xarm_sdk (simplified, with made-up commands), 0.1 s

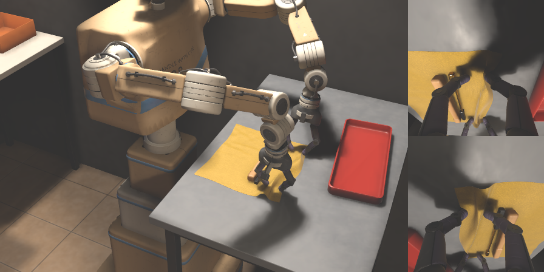R 435 -100 17, -5 21 -98, -100 4 5, 29, tips 0 -24 146, 0 22 146. L 443 92 18, -6 -20 -98, 100 -4 -5, 27, tips 0 24 146, 0 -19 147. Base. Camera 764 -1175 984, -37 72 -58, 89 45 -1
right.set_servo_cartesian([435.2, -99.9, 17.4, 176.8, 12.0, -92.7])
right.set_gripper_position(198)
right.move_thumb(0.0, -23.8, 145.7)
right.move_index(0.0, 22.1, 146.3)
left.set_servo_cartesian([443.4, 92.2, 17.5, -176.9, 11.9, 88.2])
left.set_gripper_position(181)
left.move_thumb(0.0, 24.3, 145.9)
left.move_index(0.0, -19.2, 146.9)
base.move(0.0, 0.0, 0.0)

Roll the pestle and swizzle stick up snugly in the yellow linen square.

right.set_servo_cartesian([434.4, -100.2, 16.2, 176.5, 11.9, -92.7])
right.set_gripper_position(149)
right.move_thumb(0.0, -19.8, 145.7)
right.move_index(0.0, 18.1, 146.3)
left.set_servo_cartesian([441.9, 92.4, 15.2, -176.4, 11.8, 88.2])
left.set_gripper_position(115)
left.move_thumb(0.0, 19.3, 145.9)
left.move_index(0.0, -13.2, 146.9)
base.move(0.2, 0.0, 0.0)
